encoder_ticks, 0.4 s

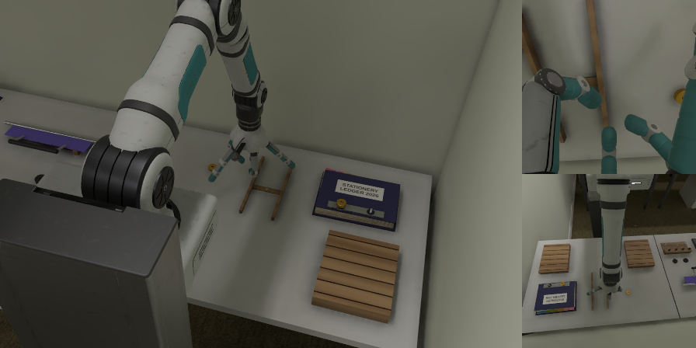R joints 4 62 91 0 28 -34, 611 -37 65, 0 0 -100, 86 51 0, 36, tips 0 -26 132, 113 -37 129, 15 21 132, -15 21 133, -113 -37 129. Torso joints 836. Base. Camera -487 -351 1135, 70 18 -69, 27 -96 2
2091,2748,3081,2045,2364,1658,36,0,-26,132,113,-37,129,15,21,132,-15,21,133,-113,-37,129,836,0,0,2048

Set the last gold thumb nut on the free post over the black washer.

1981,2778,3023,2048,2389,1642,36,0,-26,132,113,-37,130,15,21,132,-15,21,133,-113,-36,129,836,0,0,2048
